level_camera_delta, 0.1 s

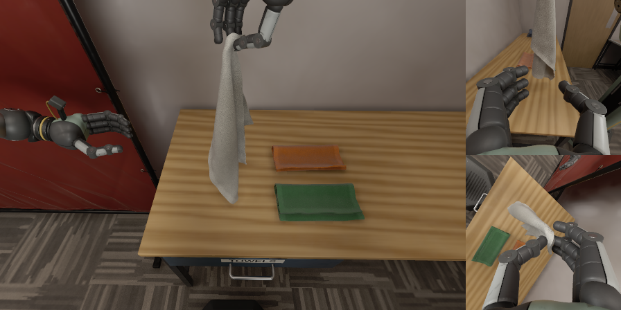R 10 145 388, -38 90 20, -59 -40 70, 1, tips 0 -2 140, 23 25 147, 0 16 143, -23 21 147. L -289 372 383, 98 22 3, 2 4 -100, 50, tips 0 35 145, 23 -33 146, 0 -33 146, -23 -33 147. Base. Head 0 49. Camera 1444, 0 75 66, 100 0 0

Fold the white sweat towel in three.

R500499500507484495499t500508495i500500500m500488495r500500500 L502500500t500500500i500500500m500500500r500500500 B500500500 E500501
